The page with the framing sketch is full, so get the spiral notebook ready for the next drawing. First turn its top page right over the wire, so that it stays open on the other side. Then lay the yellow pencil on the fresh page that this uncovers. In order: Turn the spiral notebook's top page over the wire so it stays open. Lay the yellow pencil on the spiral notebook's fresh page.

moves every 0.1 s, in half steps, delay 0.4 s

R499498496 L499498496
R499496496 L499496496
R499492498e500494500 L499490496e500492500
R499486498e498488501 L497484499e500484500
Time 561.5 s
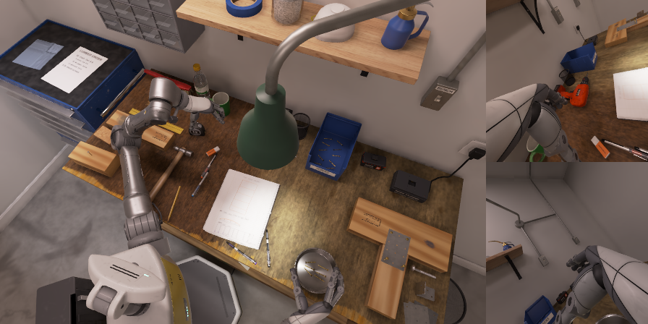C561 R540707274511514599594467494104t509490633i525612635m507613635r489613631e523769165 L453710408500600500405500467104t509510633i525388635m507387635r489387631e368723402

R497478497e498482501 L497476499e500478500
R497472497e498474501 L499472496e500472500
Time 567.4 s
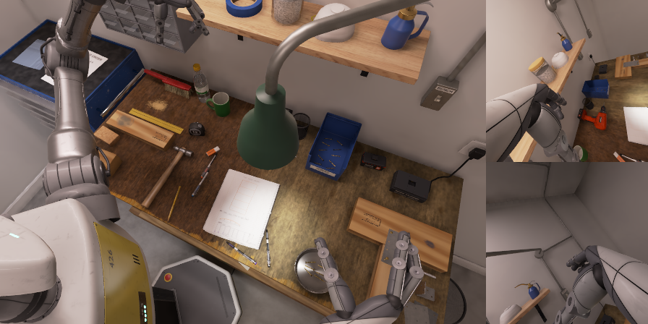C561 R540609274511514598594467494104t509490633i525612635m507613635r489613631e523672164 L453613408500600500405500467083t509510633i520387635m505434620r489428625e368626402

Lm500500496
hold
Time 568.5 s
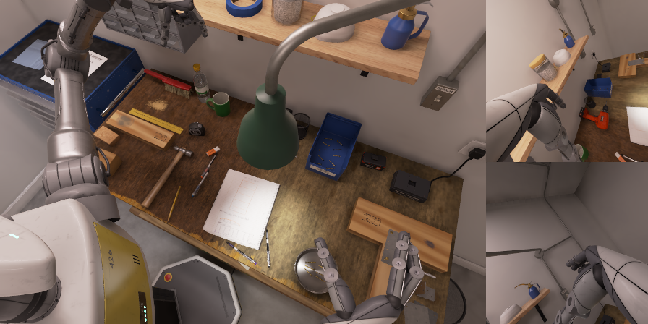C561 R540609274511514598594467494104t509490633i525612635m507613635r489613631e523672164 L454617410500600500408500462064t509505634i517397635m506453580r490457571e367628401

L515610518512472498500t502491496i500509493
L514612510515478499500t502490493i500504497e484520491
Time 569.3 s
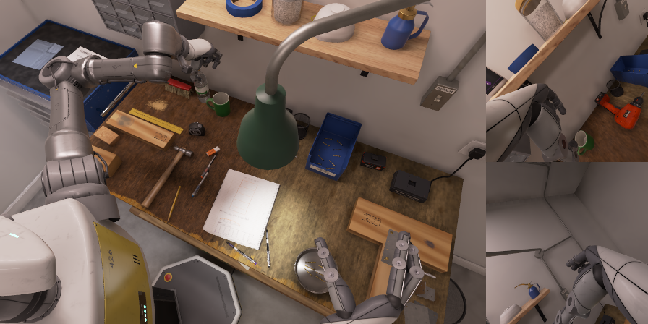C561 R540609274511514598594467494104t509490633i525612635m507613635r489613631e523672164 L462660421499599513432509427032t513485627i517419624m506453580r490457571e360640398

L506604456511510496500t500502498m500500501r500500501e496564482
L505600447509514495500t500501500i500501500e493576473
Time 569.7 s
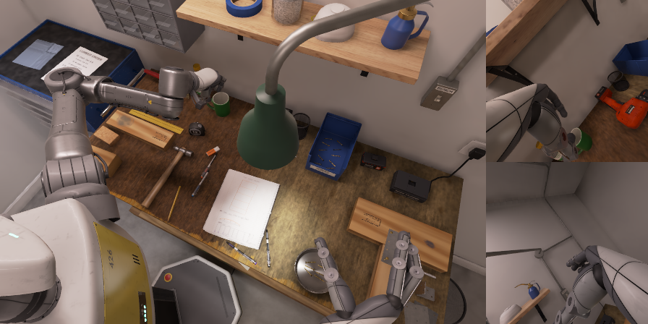C561 R540609274511514598594467494104t509490633i525612635m507613635r489613631e523672164 L464684418500597523435518426020t515476624i518428622m507453579r489457570e359648396

L500590428500522494500e478568455
L497586425498522494500e475560454
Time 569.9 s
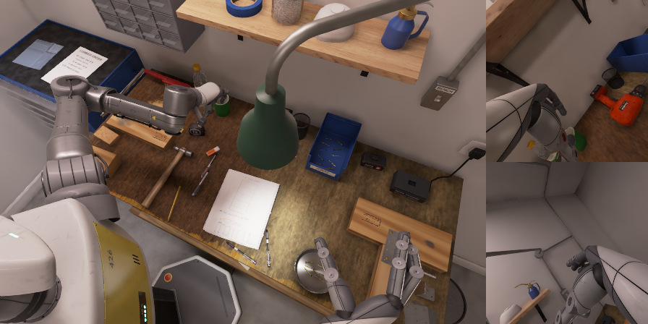C561 R540609274511514598594467494104t509490633i525612635m507613635r489613631e523672164 L465695414502596528433522429025t515479623i517422623m507453580r489457571e358654394

L494582422494524494500e475550452
L497584425490524497500e479542459
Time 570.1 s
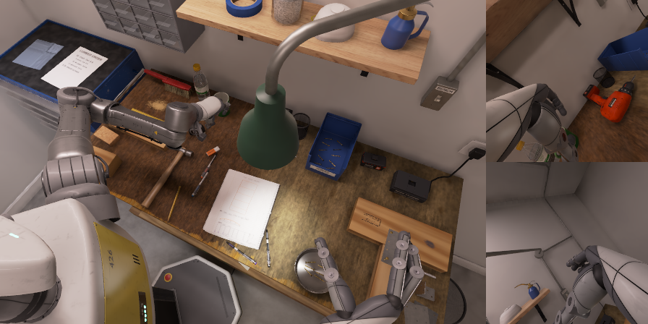C561 R540609274511514598594467494104t509490633i525612635m507613635r489613631e523672164 L466706408505595529429524433025t515479623i517423623m507453580r489457571e357663390

L500586434485522501500e494534470
L507594459478516510500e518520498
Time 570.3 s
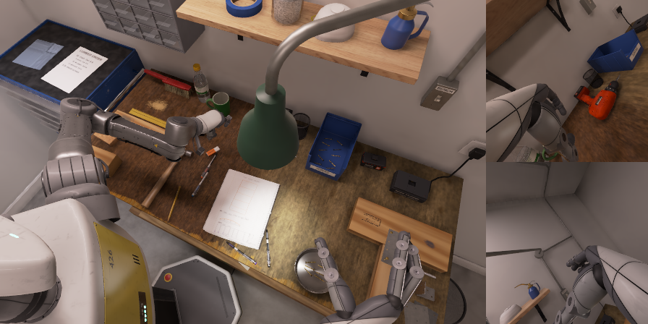C561 R540609274511514598594467494104t509490633i525612635m507613635r489613631e523672164 L467715401510595529425526439024t515477622i517421623m507453580r489457571e355670386

L514596487474510517500t500502500i500498500e542508524
L517580507475504519500e550500535
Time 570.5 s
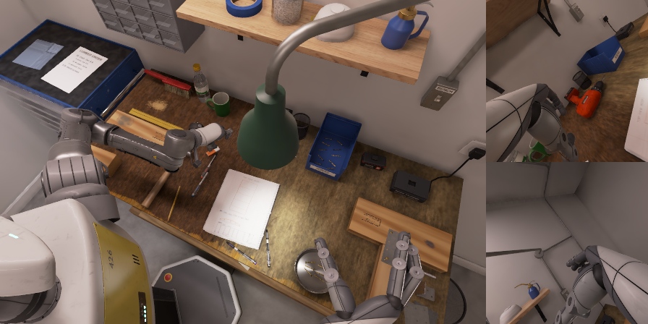C561 R540609274511514598594467494104t509490633i525612635m507613635r489613631e523672164 L466722394513595528422527444024t515477622i517421623m507453580r489457571e352676381

L515558514478502516500e546494535
L508536512485500512500
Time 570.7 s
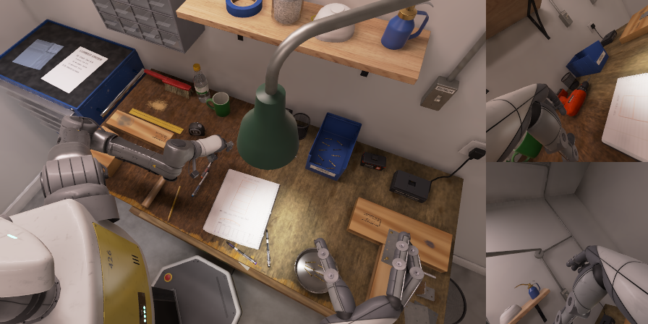C561 R540609274511514598594467494104t509490633i525612635m507613635r489613631e523672164 L467734385515596522416524451024t515477622i517421623m507453580r489457571e351680377

L505520507491500510500
L501508502
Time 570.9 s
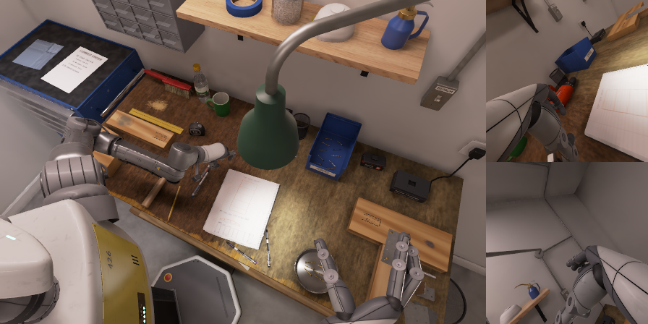C561 R540609274511514598594467494104t509490633i525612635m507613635r489613631e523672164 L468744382510599513413515453024t515477622i517421623m507453580r489457571e355681379

hold
hold
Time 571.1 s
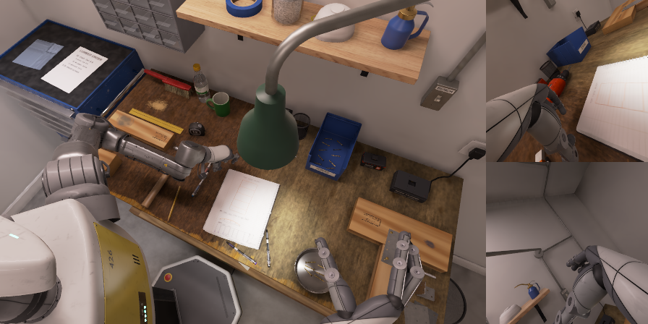C561 R540610274511514598594467494104t509490633i525612635m507613635r489613631e523672165 L470751383504600504412506452026t515479622i517419623m507453580r489457571e360681382

hold
hold
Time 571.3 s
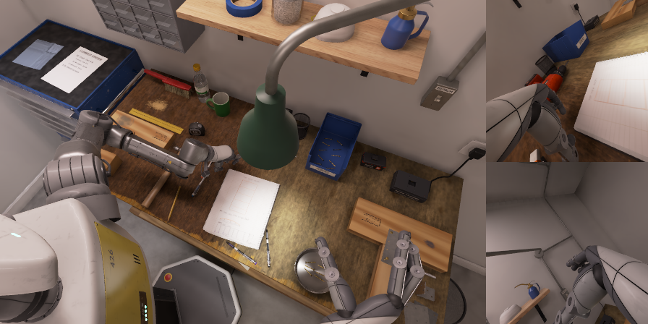C561 R540609274511514598594467494104t509490633i525612635m507613635r489613631e523672165 L470754384501600501412501452026t515479622i517419623m507453580r489457571e363680384

hold
L499496496
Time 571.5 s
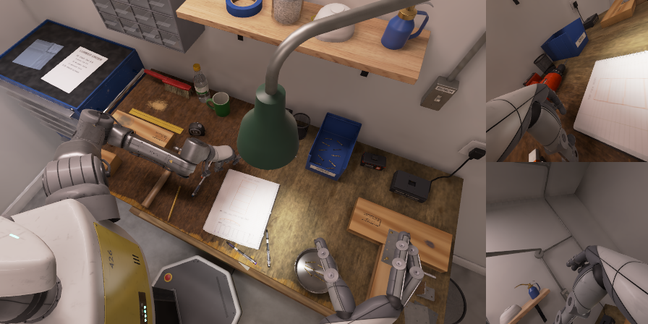C561 R540609274511514598594467494104t509490633i525612635m507613635r489613631e523672164 L470755384500600500412500452026t515479622i517419623m507453580r489457571e363680384

hold
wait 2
L497500499
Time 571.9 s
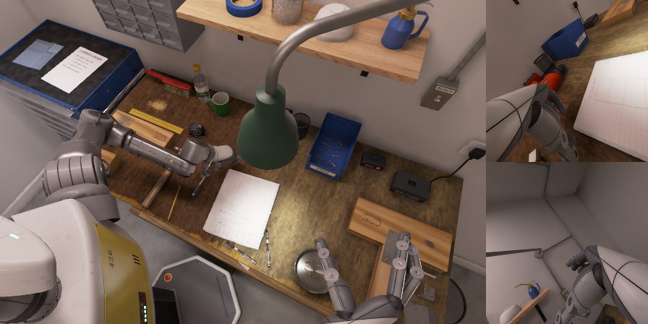C561 R540609274511514598594467494104t509490633i525612635m507613635r489613631e523672164 L470755385500600500412500452026t515479622i517419623m507453580r489457571e363680384

L499506498
L499510498
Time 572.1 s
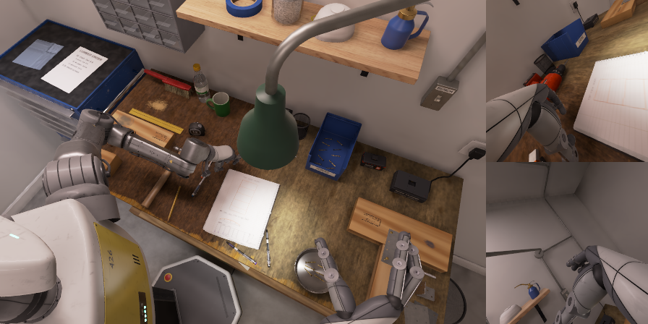C561 R540609274511514598594467494104t509490633i525612635m507613635r489613631e523672164 L470754384500600500412500452026t515479622i517419623m507453580r489457571e363680384

L502510499
L502508499
L501508497
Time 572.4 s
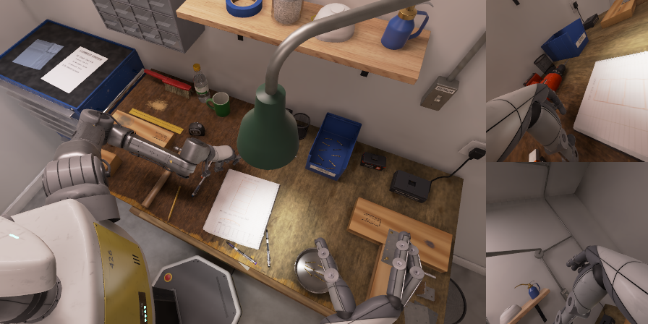C561 R540609274511514598594467494104t509490633i525612635m507613635r489613631e523672164 L470754384500600500412500452026t515479622i517419623m507453580r489457571e363680384

L499510498
L500510500
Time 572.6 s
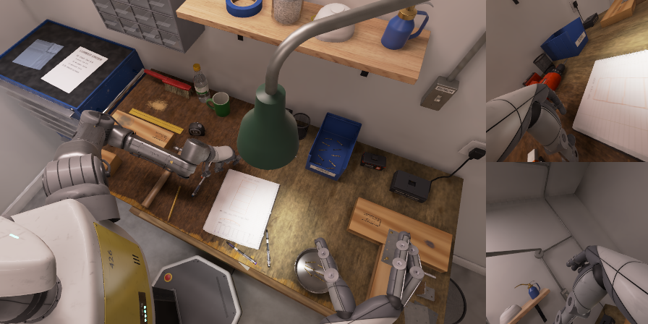C561 R540609274511514598594467494104t509490633i525612635m507613635r489613631e523672164 L470756384500600500412500452026t515479622i517419623m507453580r489457571e363681384

L500510500
L500510500
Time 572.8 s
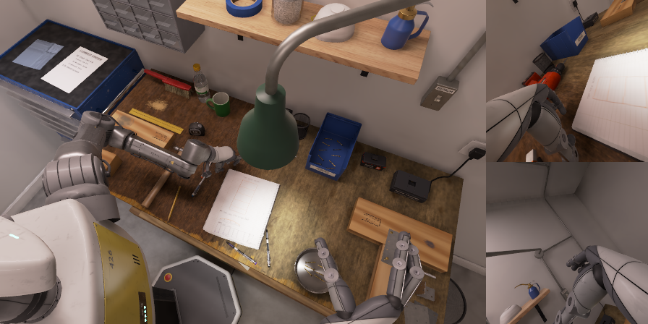C561 R540609274511514598594467494104t509490633i525612635m507613635r489613631e523672164 L471757385500600500412500452026t515479622i517419623m507453580r489457571e364682383

L500510500
L500510500
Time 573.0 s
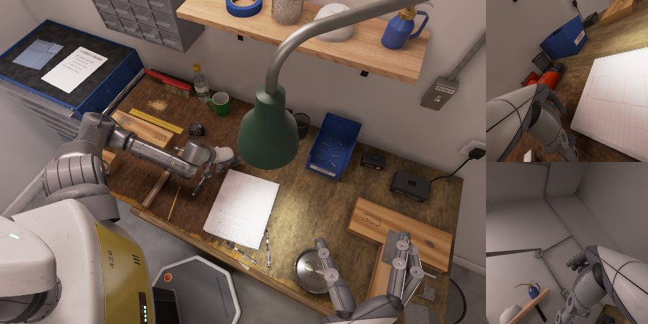C561 R540609274511514598594467494104t509490633i525612635m507613635r489613631e523672164 L471758384500600500412500452026t515479622i517419623m507453580r489457571e364683383

L501508497
L499506498
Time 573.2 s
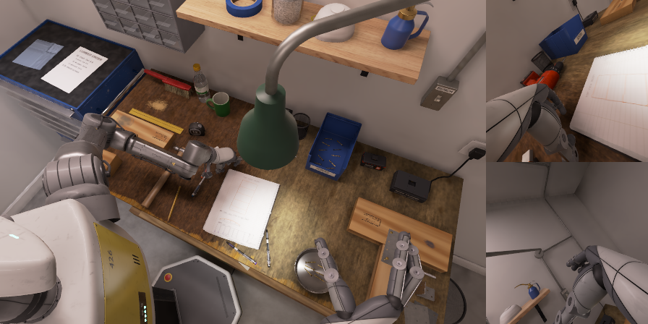C561 R540609274511514598594467494104t509490633i525612635m507613635r489613631e523672164 L471759385500600500412500452026t515479622i517419623m507453580r489457571e364684382

L499506498
L497506499
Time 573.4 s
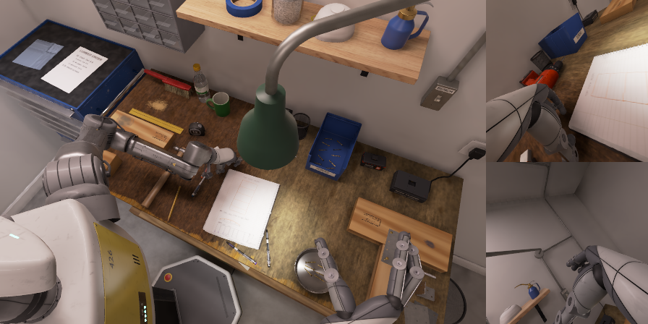C561 R540609274511514598594467494104t509490633i525612635m507613635r489613631e523672164 L471761385500600500412500452026t515479622i517419623m507453580r489457571e365684382

L497506499
L497508499
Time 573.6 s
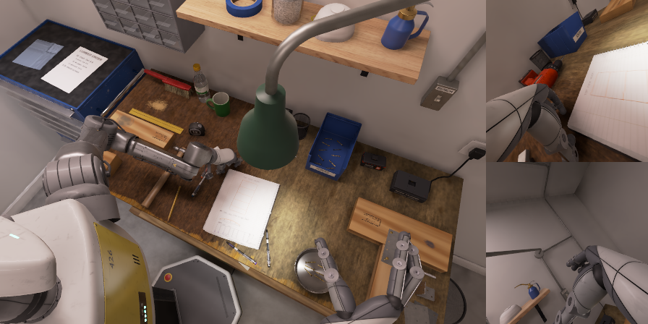C561 R540609274511514598594467494104t509490633i525612635m507613635r489613631e523672164 L471761385500600500412500452026t515479622i517419623m507453580r489457571e365685381

L499498498500500500500t500500501
L497498499t500500501i500499502
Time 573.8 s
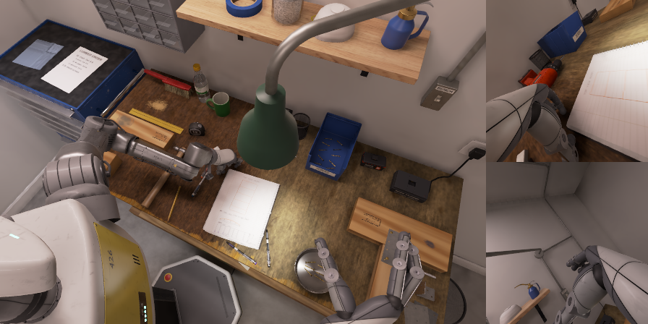C561 R540609274511514598594467494104t509490633i525612635m507613635r489613631e523672164 L472762385500600500412500452026t515479622i517419623m507453580r489457571e365686381

Li499500502
Li499500501
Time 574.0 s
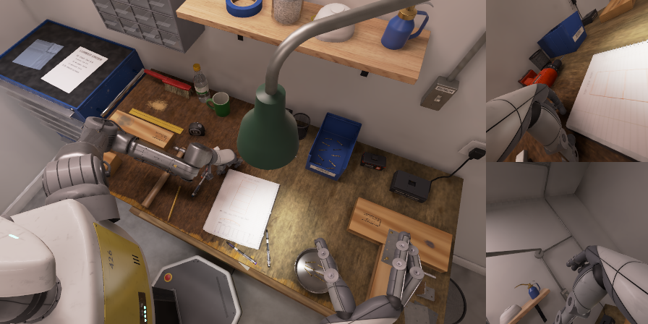C561 R540609274511514598594467494104t509490633i525612635m507613635r489613631e523672164 L472763385500600500412500452026t515479622i517420623m507453580r489457571e365686381

hold
hold
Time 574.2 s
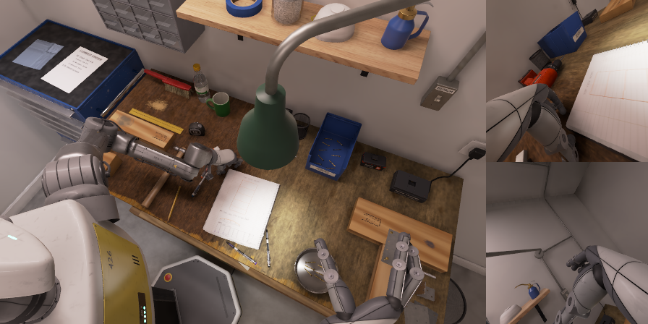C561 R540609274511514598594467494104t509490633i525612635m507613635r489613631e523672164 L472763385500600500412501452027t515479622i517420623m507453580r489457571e365686381

L497502497i500499500
L495502487499500503500
